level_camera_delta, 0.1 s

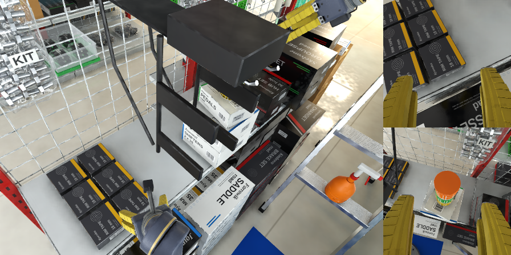R 263 294 615, -54 75 38, 57 0 82, 95. L -71 718 301, -28 77 57, 90 2 43, 96. Camera 836, 7 75 66, 100 -9 0

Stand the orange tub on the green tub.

done
